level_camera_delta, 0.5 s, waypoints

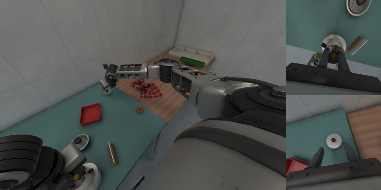R -247 427 526, -44 80 40, 67 0 74, 58. L -203 382 33, 0 100 -1, 61 0 79, 24. Base. Camera 511, 0 70 72, 100 0 0

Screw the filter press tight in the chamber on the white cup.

R500500500 L501501501500408501500 B500500500
